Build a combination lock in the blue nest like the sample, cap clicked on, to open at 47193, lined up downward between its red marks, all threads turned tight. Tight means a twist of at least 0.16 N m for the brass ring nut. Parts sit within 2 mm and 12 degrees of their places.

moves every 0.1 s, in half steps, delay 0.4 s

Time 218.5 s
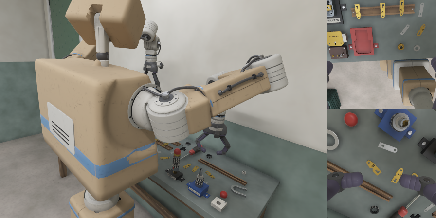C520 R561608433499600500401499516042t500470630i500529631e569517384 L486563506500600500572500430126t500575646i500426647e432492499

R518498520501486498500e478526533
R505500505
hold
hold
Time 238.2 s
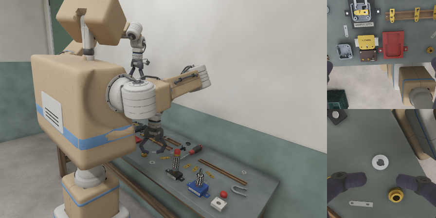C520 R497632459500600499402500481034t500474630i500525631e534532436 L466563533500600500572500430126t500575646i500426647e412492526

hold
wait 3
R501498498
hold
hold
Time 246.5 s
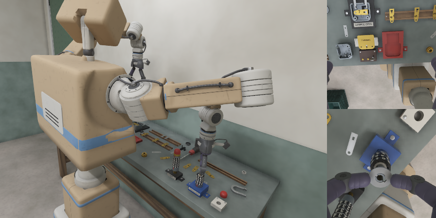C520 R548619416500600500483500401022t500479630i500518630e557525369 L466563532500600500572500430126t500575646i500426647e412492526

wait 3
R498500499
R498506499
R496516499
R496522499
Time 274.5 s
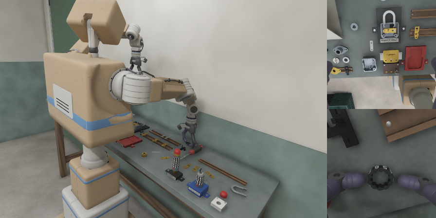C520 R548645514500600500460500592034t500474630i500525630e525551469 L459563564500600500572500430126t500575646i500426647e405492557

hold
Rt500503499i500495498
Rt500504499i500496499
hold
Ri500496499
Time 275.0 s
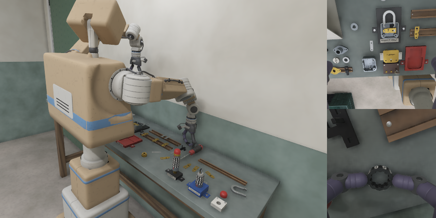C520 R548645514500600500460500592027t500475629i500520630e525551469 L459563564500600500572500430126t500575646i500426647e405492557

R497484497i500495499
R497462495
R498434494
R498410494
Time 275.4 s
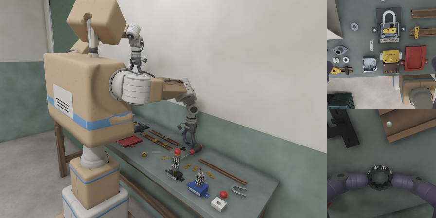C520 R548645514500600500460500592026t500476629i500519630e525551469 L459563564500600500572500430126t500575646i500426647e405492557

R497396490500498500500
R496390485500496500500e515422479
R497400464501486502500e529422459
R499418428499472502500e546430430
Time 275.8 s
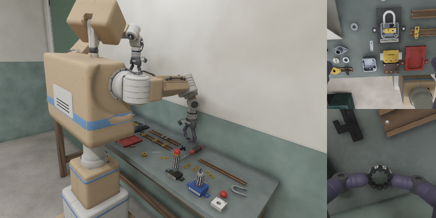C520 R549635515500600500460500592026t500476629i500519630e528545467 L460563564500600500572500430126t500575646i500426647e405492557

R501444394498456501500
R501472369498446501500
R502492359499440502500
R501500355499438502500
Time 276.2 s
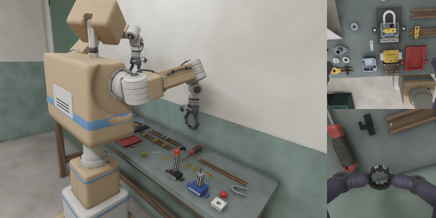C520 R548614510500600501453499588026t500476629i500519630e534529460 L459563564500600500572500430126t500575646i500426647e405492557

R499502357498438501500
R499502357498438501500e514496374
R501500355496436501500
R499500355496438501500
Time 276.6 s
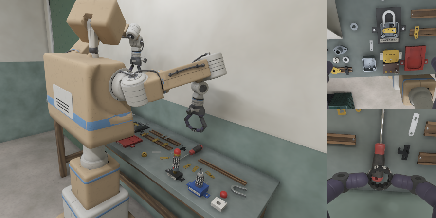C520 R549609483501600501422500563026t500476629i500519630e547519435 L460563564500600500572500430126t500575646i500426647e405492557

R498500362498440501500
R500500374498444501500
R498500399496456501500
R498500428496468499500e478524440
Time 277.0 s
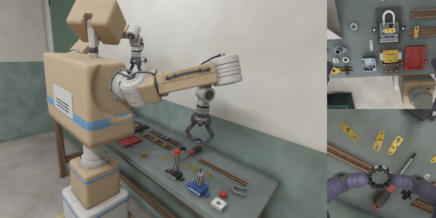C520 R550609453501600501403500523026t500476629i500519630e550519406 L460563564500600500572500430126t500575646i500426647e406492557

R497500459496482499500e487506468
R497498482498492501500e494496491
Re499494502
hold
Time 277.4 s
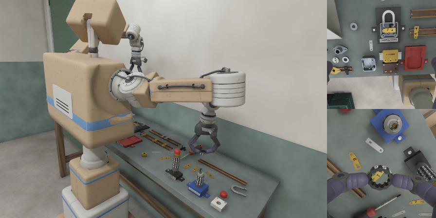C520 R550609429500600501401500487026t500476629i500519630e545528380 L460562563500600500572500430126t500575646i500426647e406492557

hold
hold
hold
R497496503
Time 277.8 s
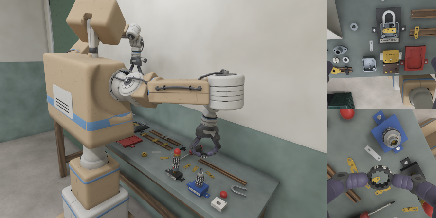C520 R550610426500600501402500481026t500476629i500519630e543529375 L460563564500600500572500430126t500575646i500426647e406492557

hold
R496496501
hold
hold
B496498500
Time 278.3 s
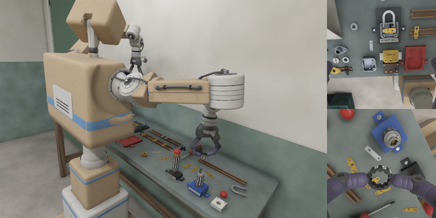C520 R550610426500600500402500481026t500476629i500519630e543528375 L460563564500600500572500430126t500575646i500426647e406492557

B487493500
R495496497 B478488500
B475487499
B482491499
hold
